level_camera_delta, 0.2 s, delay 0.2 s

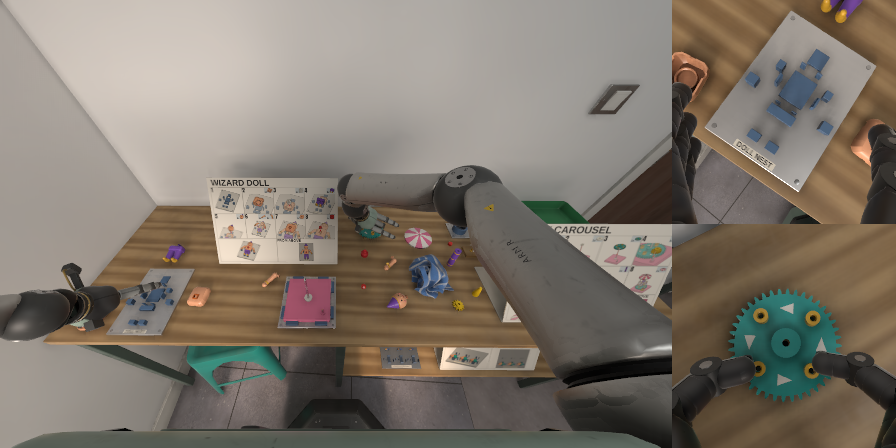R 128 624 600, 31 83 47, 89 -8 -45, 38, tips 0 -29 129, 23 102 129, 0 27 131, -23 102 129. L -555 554 263, -28 82 50, 87 -1 50, 126, tips 0 76 145, 23 -74 147, 0 -74 147, -23 -74 147. Base. Head 0 46. Camera 678, 0 72 69, 100 0 0

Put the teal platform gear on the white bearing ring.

R510521511500504500500t500500500i500500500m500500500r500500500 L500500500 B500500500
